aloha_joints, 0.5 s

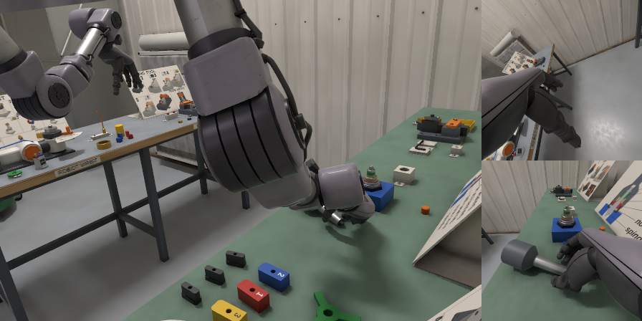R joints -25 21 83 7 -10 66, 348 -410 23, 40 42 -82, 73 -69 0, 36, tips 15 21 124, 23 72 126, 5 73 125, -11 40 66, -27 38 59. L joints 22 -5 102 -5 -87 -1, 574 245 294, 0 0 -100, -100 0 0, 96, tips 15 12 123, 26 -105 124, 5 -106 125, -16 -106 122, -40 -102 103. Torso joints 645. Base. Camera -405 -444 455, 88 30 -36, 29 -95 -8
[0.387, -0.085, 1.780, -0.083, -1.520, -0.018, 1.00, 0.015, 0.012, 0.123, 0.026, -0.105, 0.124, 0.005, -0.106, 0.125, -0.016, -0.106, 0.122, -0.040, -0.102, 0.103, -0.437, 0.361, 1.457, 0.120, -0.172, 1.158, 0.38, 0.015, 0.021, 0.124, 0.023, 0.072, 0.126, 0.005, 0.073, 0.125, -0.011, 0.040, 0.066, -0.027, 0.038, 0.059, 0.645, 0.000, 0.000, 0.000]

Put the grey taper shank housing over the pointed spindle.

[0.387, -0.083, 1.781, -0.081, -1.521, -0.017, 1.00, 0.015, 0.012, 0.123, 0.026, -0.105, 0.124, 0.005, -0.106, 0.125, -0.016, -0.106, 0.122, -0.040, -0.102, 0.103, -0.428, 0.353, 1.438, 0.123, -0.165, 1.144, 0.29, 0.015, 0.026, 0.124, 0.022, 0.065, 0.126, 0.005, 0.068, 0.126, -0.012, 0.040, 0.066, -0.027, 0.038, 0.059, 0.645, 0.000, 0.000, 0.000]
